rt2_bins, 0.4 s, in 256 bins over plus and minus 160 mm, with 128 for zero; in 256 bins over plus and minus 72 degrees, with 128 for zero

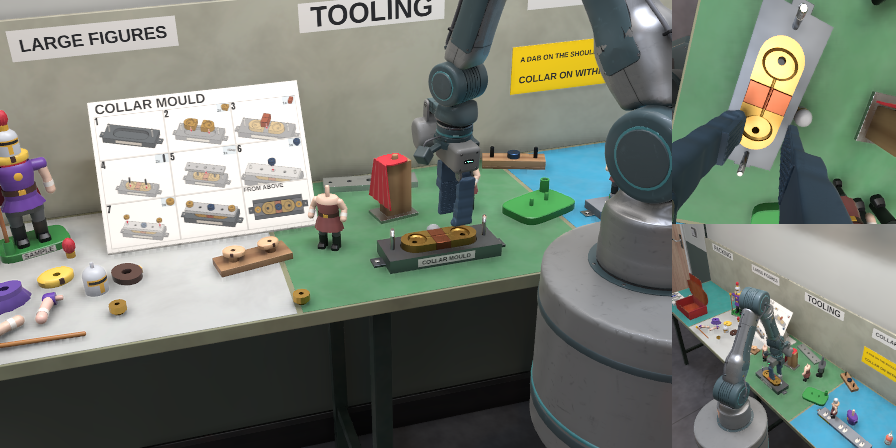R 448 63 77, 9 0 -100, 99 -12 9, 42. Base. Camera -608 779 691, 81 -37 -45, -44 -90 -5

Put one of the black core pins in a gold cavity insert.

0 127 42 133 124 129 173 191 128 128 128
